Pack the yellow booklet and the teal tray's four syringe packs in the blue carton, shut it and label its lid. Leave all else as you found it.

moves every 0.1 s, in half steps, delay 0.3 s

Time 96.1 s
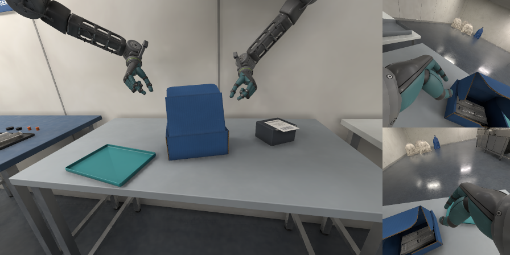C522 R455526423556580478454508411014t515526624i516567625m506543574r490540566e369445421 L548543428431563465449492586014t515473624i515433626m507457574r490460566e623443462

R555474454503474525500 L502534423498536497500
R567480460503474525500 L494538426499536496500
R574484466502472523500 L487540426499536496500
R580486475500472524500 L481542428498536497500
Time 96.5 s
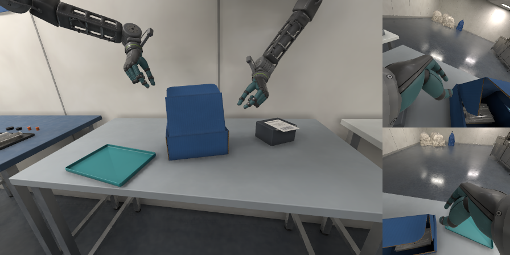C522 R464519412544590492472505404014t515526624i516567625m506544575r490540566e368445417 L550549412425564483474494596014t515473624i515433626m507457574r490460566e627444454

R586488484498474526500 L473542431498536497500
R593490496498474526500 L468542437498536497500
R593492508497472524500 L461540437498536497500
R580494513497476520500e585544548 L454536442498536497500
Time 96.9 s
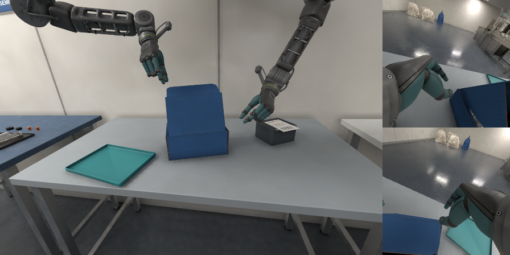C522 R480516407527596499491502400014t515526624i516567625m506544575r490540566e379458426 L546558398425566503500495600014t515473624i515433626m507457574r490460566e626453444

R558496513496484515500 L448532451498536497500
R531498510499490508500 L441528458498536497500
R511500505500496503500 L436524464496536498500
L429516472496534498500
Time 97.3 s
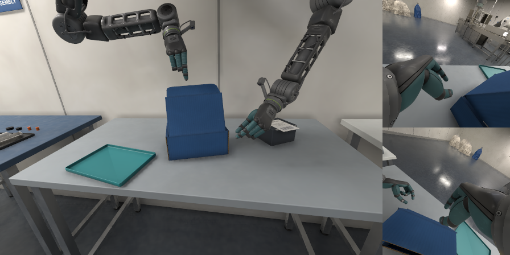C522 R497515409512599500507499400014t515526624i516567625m506544575r490540566e397468437 L536566386430568522527497596014t515473624i515433626m507457574r490460566e622462424

L424510485496536498500
L421502495496536498500
L415494501496536498500
L423490508497530500500
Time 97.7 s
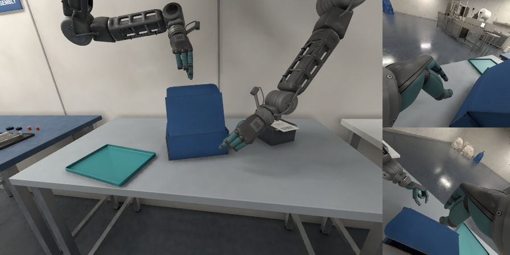C522 R498515410511599500509499400014t515526624i516567625m506544575r490540566e399469438 L521570381439569538551499586014t515473624i515433626m507457574r490460566e613467403

L438488509499524498500
L464492508499514498500
hold
hold
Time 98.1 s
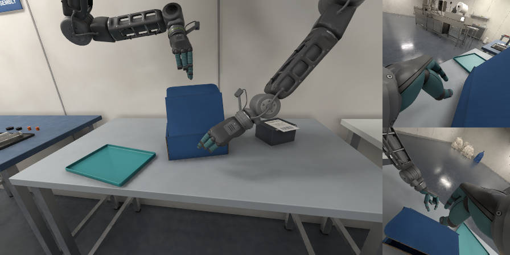C522 R498515410511599500509499400014t515526624i516567625m506544575r490540566e399469437 L505569382449571549569500572014t515473624i515433626m507457574r490460566e603468387

hold
hold
Rt500497501i499504501m500500502r500500501
Rt500487502i500516502m499501516r500499510
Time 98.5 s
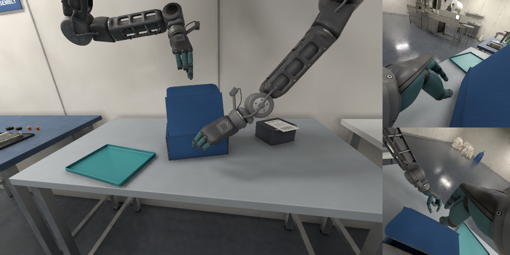C522 R498515410511599500509499400014t515526624i516567625m506544575r490540566e399469437 L504568383451571550571500570014t515473624i515433626m507457574r490460566e602468386

Rt500474501i502527501m497519538r499504532
Rt500467498i504532498m496551546r497536553
Rt500473497i504524497m497555535r497563545
Ri504513497m500545513r498562523
Rm501522501r500533503
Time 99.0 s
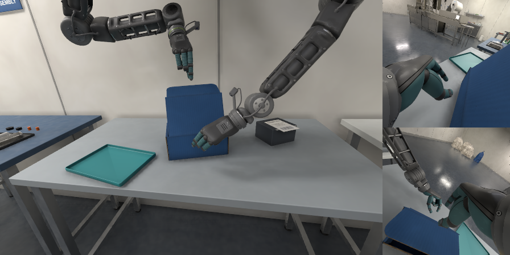C522 R498515410511599500509499400045t515509626i516587628m505551602r490539587e399469437 L504568383450571550571500571014t515473624i515433626m507457574r490460566e602468386

Rr501514498
hold
hold
R499516508510500500500t500506502i500497501m501497500r500497500 L490506510
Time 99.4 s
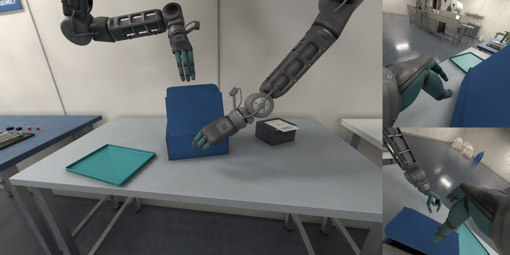C522 R498515410511599500509499400096t515488623i521604625m503605626r487602622e399469437 L504568383450571550571500571014t515473624i515433626m507457574r490460566e602468386

R496532515517500500500t500516501i500488500m501488500r500488500 L481514518
R495538513514498502500i500489500 L478514525
R500536510508498501500i500490499m500488500r500489500 L485510520
R504536509506500501500t500502500i500501500m500498500 L493504517
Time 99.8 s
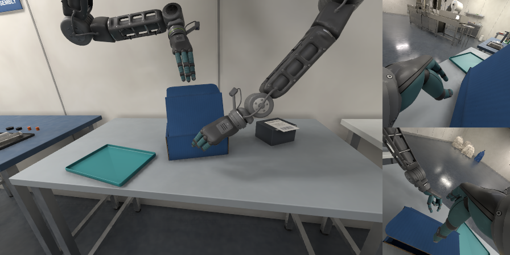C522 R498518411511599505509504400096t515490624i521602625m504605625r488604622e398468437 L502569384451571550571500571014t515473624i515433626m507457574r490460566e600469387

R502536513507500500500t501516500i500491501m500492500r500495500 L496502512500498500500
R499536516510500500500t500501500i500498500m500497500 L499500508
R497536517511500502500
R499538513511500502500t499492500
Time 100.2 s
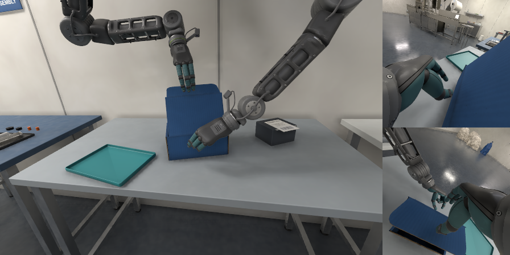C522 R498526414510599512510511401074t515504624i521592626m504593625r488592622e399469437 L500571388450571550571500571014t515473624i515433626m507457574r490460566e599472390

R500540510510500500500t499494500
R499540506507500500500t500496500
R500540503
R500540497496500501500
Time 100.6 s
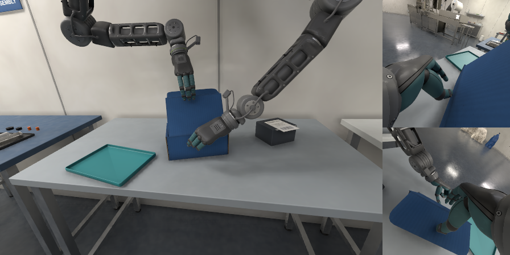C522 R498534417509598520510519402070t515504625i521589625m504589625r488590622e400470436 L500571389450571550570500571014t515473624i515433626m507457574r490460566e600472390

R500540490487500499500t500502500
R500540490479500498500t500504500
R499540496473500497500t500506500
R500538507468500496500t500508500
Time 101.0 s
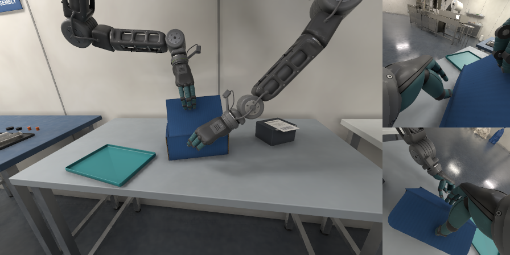C522 R498542418509598520509519402075t515499624i521589625m504589625r488590622e401472435 L500571389450571550570500571014t515473624i515433626m507457574r490460566e600472390

R499536516463500496500t500508500 Lt501501501
R498536518461500496500t500508500
R498536518463500496500
R498534518476500497500t499506501
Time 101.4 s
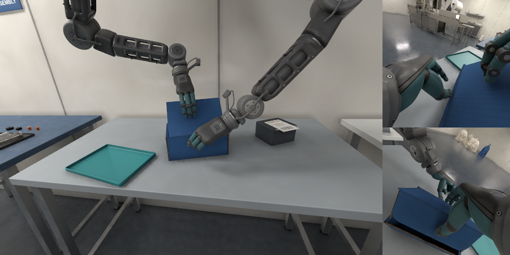C522 R498550418511599500510499400073t515501624i521589625m504589625r488590622e404473435 L500571389450571550570500571013t514473624i515433626m507457574r490460566e600472390

R499530516
R498520511t499505501 Lt502502501
R499510506m500496500
Rr499499500 Lt502503501
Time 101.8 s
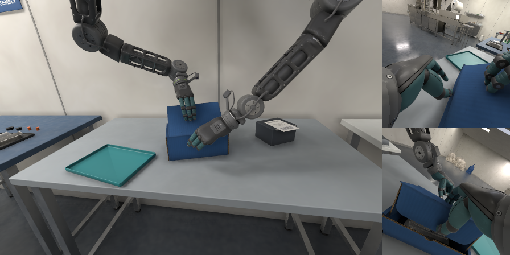C522 R497557421513597479510477403072t515504624i521590625m504592625r488590622e410476436 L500571389450571550570500571013t514473624i515433626m507457574r490460566e600472390

Rt500508500i500495500m500497500 Lt502503500
R498504501504500499500t500507500i500496500m500498500r500499500
R496506505516500501500t500502500i500499500m500499500
R493506507529500504500t500498500i500502500m500501500r501501500e479494495
R494506509534500503500t500496500i500504500m500503500r500503500 Lt502503500
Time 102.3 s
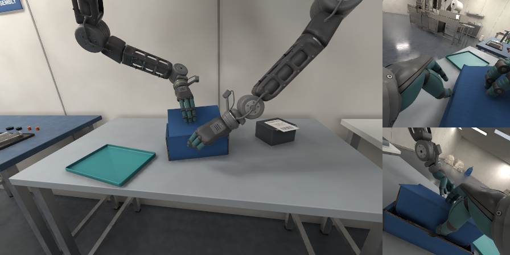C522 R497559422513597478510476403073t515504624i521590625m504593625r487591621e410476436 L500571389450571550570500571013t515473625i515433626m507457574r490460566e600472390

R496506508531500503500t500495500i500505500m499504500r500505500
R495508511527500503500t500488499i500510501m499511501r500512500
R497510510521500502500i500511500m498512501r500510500 L501500502
R499510508516500501500m498511501r500508500 Lt501503501
